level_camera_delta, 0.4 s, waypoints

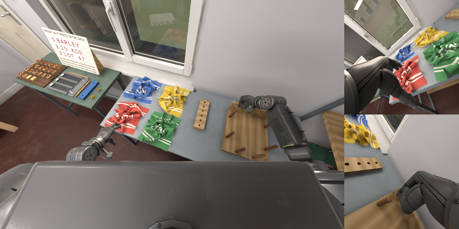R 417 603 378, 0 100 0, -18 0 98, 0, tips 18 37 67, 15 41 105, 5 36 63, -8 33 55, -19 32 50. L -298 594 192, 3 98 21, -14 21 -97, 81, tips 13 11 103, 20 -89 104, 5 -90 105, -8 -33 56, -18 -33 50. Base. Head 0 62. Camera 761, 0 88 47, 100 0 0

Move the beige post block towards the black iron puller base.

R500500500500500500547t496465537i502540502m499534540r500500501l500500500 L500500500500500500500t500500500i500500500m500500500r500500500l500500500 B500500500
